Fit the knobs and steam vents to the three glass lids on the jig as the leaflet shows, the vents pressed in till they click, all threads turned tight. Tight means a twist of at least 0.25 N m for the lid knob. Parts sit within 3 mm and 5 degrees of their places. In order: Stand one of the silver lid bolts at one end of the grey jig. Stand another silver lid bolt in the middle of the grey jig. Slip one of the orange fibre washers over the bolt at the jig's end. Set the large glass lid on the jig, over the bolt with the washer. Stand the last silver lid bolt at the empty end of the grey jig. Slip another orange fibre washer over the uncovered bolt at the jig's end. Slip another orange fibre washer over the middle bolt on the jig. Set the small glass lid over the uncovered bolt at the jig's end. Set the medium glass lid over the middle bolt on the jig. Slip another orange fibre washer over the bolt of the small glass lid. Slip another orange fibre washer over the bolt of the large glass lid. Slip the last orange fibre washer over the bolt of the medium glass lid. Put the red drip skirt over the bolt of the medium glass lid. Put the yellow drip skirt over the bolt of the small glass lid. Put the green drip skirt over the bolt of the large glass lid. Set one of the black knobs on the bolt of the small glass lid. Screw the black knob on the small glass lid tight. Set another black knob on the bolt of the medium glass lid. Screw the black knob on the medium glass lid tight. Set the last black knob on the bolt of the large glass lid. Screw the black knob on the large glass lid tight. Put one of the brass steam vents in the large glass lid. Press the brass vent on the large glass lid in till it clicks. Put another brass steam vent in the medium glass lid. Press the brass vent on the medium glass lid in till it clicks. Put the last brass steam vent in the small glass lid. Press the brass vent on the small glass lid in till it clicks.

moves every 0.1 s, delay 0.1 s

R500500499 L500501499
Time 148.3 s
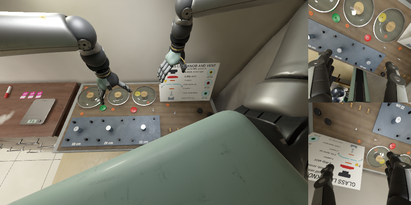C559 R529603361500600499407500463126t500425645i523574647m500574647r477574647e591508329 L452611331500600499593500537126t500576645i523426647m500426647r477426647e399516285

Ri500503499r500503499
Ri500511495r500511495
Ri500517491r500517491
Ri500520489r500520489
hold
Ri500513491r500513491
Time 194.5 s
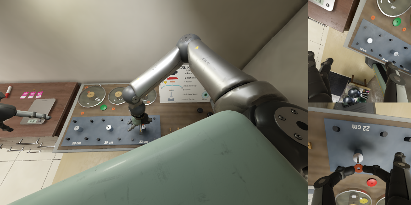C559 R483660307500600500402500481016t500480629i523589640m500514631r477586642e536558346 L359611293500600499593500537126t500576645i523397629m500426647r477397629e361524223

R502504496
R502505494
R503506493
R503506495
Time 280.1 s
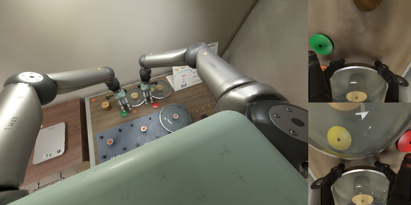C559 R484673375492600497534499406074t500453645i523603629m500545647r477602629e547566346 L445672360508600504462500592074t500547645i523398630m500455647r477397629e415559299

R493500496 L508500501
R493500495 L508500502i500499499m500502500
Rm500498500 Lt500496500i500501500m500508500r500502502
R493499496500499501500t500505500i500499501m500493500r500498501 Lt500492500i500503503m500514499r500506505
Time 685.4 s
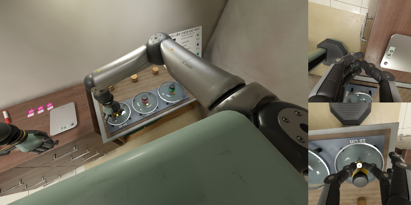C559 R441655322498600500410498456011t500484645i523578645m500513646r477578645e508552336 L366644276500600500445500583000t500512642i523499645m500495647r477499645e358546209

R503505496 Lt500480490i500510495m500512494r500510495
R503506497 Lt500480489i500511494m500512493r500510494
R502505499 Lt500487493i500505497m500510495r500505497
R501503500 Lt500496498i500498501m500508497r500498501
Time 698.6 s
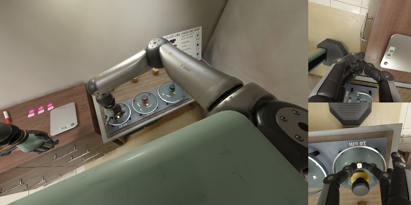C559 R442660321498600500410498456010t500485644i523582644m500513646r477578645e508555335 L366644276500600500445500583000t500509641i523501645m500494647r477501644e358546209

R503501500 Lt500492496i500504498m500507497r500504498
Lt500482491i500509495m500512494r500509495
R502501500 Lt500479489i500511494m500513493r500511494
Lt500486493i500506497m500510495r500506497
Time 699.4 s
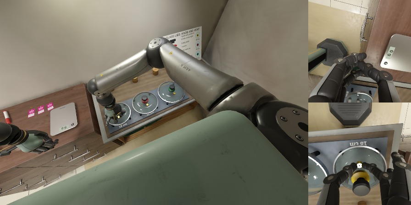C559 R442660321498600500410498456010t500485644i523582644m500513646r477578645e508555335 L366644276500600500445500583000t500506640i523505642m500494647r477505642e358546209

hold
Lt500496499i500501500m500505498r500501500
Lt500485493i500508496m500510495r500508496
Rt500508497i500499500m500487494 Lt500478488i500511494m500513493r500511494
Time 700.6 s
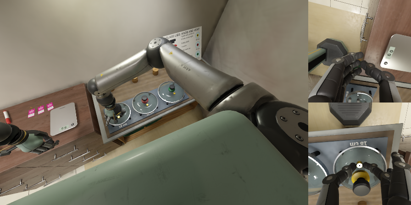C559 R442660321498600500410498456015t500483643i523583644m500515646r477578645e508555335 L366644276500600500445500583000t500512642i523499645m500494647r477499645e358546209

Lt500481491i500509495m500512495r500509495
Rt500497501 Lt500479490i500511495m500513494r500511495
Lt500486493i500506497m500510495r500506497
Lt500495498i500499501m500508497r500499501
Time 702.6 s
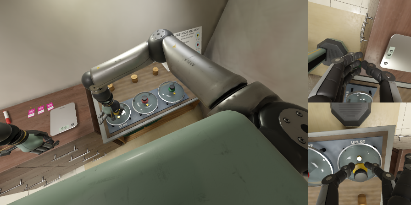C559 R442650321498600500410498457023t500479645i523602629m500520647r477599632e509549336 L366644276500600500445500583000t500513642i523498646m500495647r477498646e358546209

Rr500503497 Lt500479490i500511495m500513494r500511495
R502499499t500498500m500502500 Lt500484492i500507497m500510495r500506497
R502494499t500494500m500505500 Lt500499498i500491502m500500498r500491502
R507487502t500491500m500509500r500503497 Lt500519503i500472505m500483500r500472505
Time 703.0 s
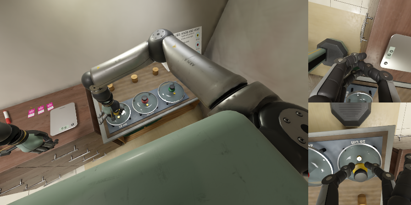C559 R442650321498600500410498456023t500479645i523602629m500520647r477600631e509549336 L366644276500600500445500583000t500504640i523508641m500494647r477508641e358546209

R521481508t500489500m500511500 Lt500530504i500466505m500480500r500466505
R535478512t500488500m500512500e535480518 Li500474503m500476501
R543478515t500487500m500512500e539471516 Lt500518503i500482501r500482501
R546479516t500487500m500512500e541469513 Lm500492500
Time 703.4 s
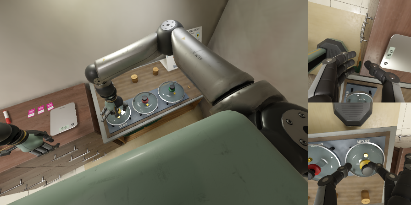C559 R451642324498600500410498456043t500469645i523602629m500530647r477600631e519543341 L366644276500600500445500583031t500525643i523479646m500476647r477478646e359546209

R546482516t500489500m500509500e543477511
R547487517e546485510
R549492517
R550495518500500499500 Lt500499500
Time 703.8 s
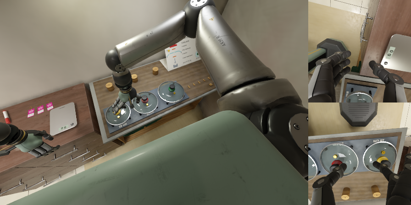C559 R470634331498600500410498456067t500457645i523602629m500542647r477600631e538533346 L366644276500600500445500583047t500533645i523470647m500469647r477470646e358546209

R551496518 Lm500501499
R549497517500500499500
R550497518e548495496 Lm500501500
R550497518500500499500e548495493
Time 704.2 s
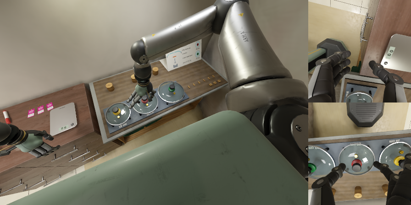C559 R492632338498600500410498456069t500456645i523602629m500542647r477600631e560531347 L366644276500600500445500583045t500533645i523470647m500469646r477470646e358546209

R550498518e547497490
R547499516e543498488
R539499513e535501489
R528500509e523502492
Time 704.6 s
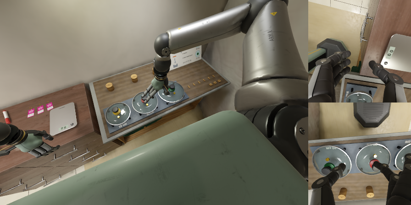C559 R513630346499600500410499456069t500455645i523602629m500542647r477600631e581530343 L366643276500600500445500583045t500532645i523470647m500470647r477470646e358546209

R514500505
hold
hold
R500501499
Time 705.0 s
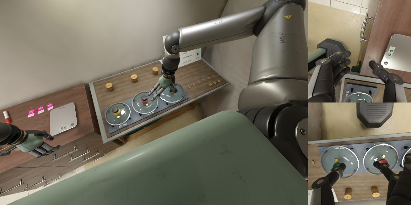C559 R520630349499600499410499456069t500455645i523602629m500542647r477600631e588531340 L366644276500600500445500583045t500532645i523470647m500470647r477470646e358546209

hold
hold
hold
hold
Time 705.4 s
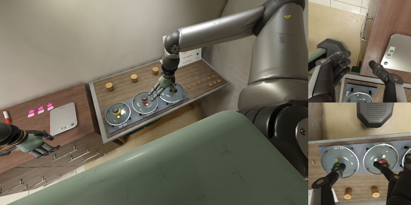C559 R520630349499600500410499456069t500455645i523602629m500542647r477600631e588531340 L366644276500600500445500583045t500532645i523470647m500470647r477470646e358546209

R500501499
hold
hold
hold
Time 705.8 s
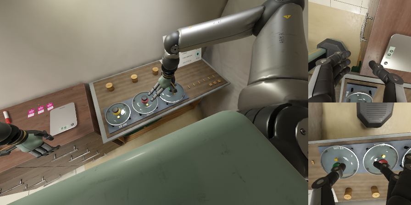C559 R520630349499600500410499456069t500455645i523602629m500542647r477600631e588531340 L366644276500600500445500583045t500532645i523470647m500470647r477470646e358546209

done
